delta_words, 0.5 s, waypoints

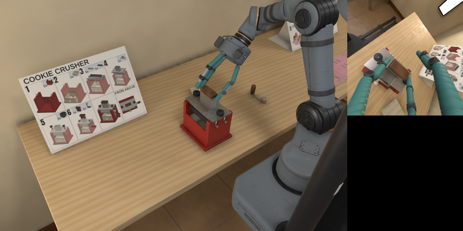R 108 648 857, -58 72 -39, -59 -70 -40, 88. Base. Camera 872, -1 67 74, 100 1 0

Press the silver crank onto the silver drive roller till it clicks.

R right 16 up 16 away 11 cw 1 close 36 B500500500
